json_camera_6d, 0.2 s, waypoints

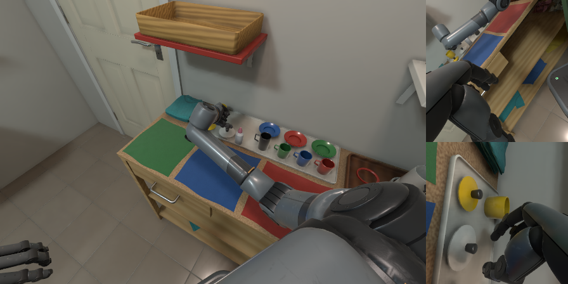R 64 -87 795, 69 33 65, -26 -72 64, 21, tips 17 21 123, 26 72 124, 6 44 75, -13 40 67. L -370 266 326, 0 66 75, -79 46 -41, 96, tips 17 13 122, 29 -106 123, 6 -107 125, -18 -107 121. Base. Head -28 48. Camera 603, 0 -67 -74
{"right": {"position": [0.064, -0.087, 0.795], "rotation": [-0.680, 0.612, 0.405, -0.262, -0.718, 0.645], "gripper": 0.021, "thumb": [0.017, 0.021, 0.123], "index": [0.026, 0.072, 0.124], "middle": [0.006, 0.044, 0.075], "ring": [-0.013, 0.040, 0.067]}, "left": {"position": [-0.370, 0.266, 0.326], "rotation": [0.611, 0.593, -0.525, -0.792, 0.456, -0.407], "gripper": 0.096, "thumb": [0.017, 0.013, 0.122], "index": [0.029, -0.106, 0.123], "middle": [0.006, -0.107, 0.125], "ring": [-0.018, -0.107, 0.121]}, "base": [0.000, 0.000, 0.000], "head": [-0.490, 0.839]}

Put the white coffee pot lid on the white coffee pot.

{"right": {"position": [0.064, -0.086, 0.796], "rotation": [-0.680, 0.608, 0.410, -0.262, -0.723, 0.639], "gripper": 0.021, "thumb": [0.017, 0.021, 0.123], "index": [0.026, 0.072, 0.124], "middle": [0.006, 0.044, 0.076], "ring": [-0.013, 0.040, 0.067]}, "left": {"position": [-0.370, 0.266, 0.326], "rotation": [0.611, 0.593, -0.525, -0.792, 0.455, -0.407], "gripper": 0.096, "thumb": [0.017, 0.013, 0.122], "index": [0.029, -0.106, 0.123], "middle": [0.006, -0.107, 0.125], "ring": [-0.018, -0.107, 0.121]}, "base": [0.000, 0.000, 0.000], "head": [-0.488, 0.838]}
